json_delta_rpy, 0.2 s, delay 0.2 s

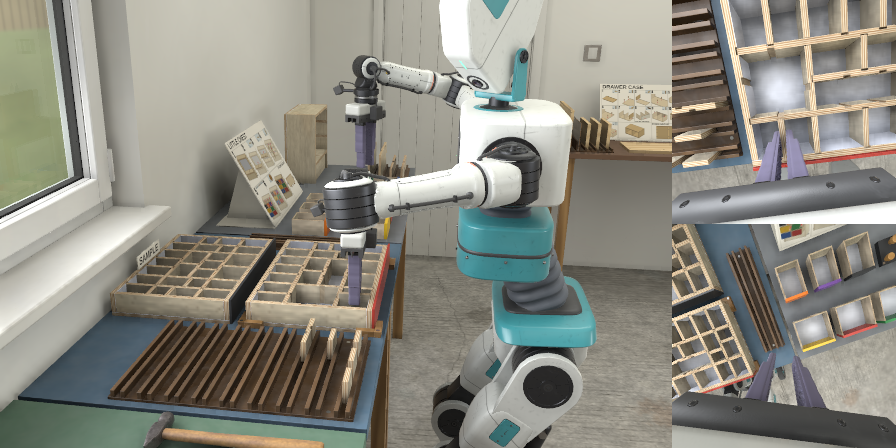R 399 -379 238, 0 0 -100, -45 -89 0, 30. L 351 108 48, 0 0 -100, 4 -100 0, 9. Base. Camera 151 1437 666, 17 -93 -32, -98 -18 0

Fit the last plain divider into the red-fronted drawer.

{"left": {"rotation": {"roll": 0.1, "pitch": 0.2, "yaw": -0.1}, "grip": 0.23}}
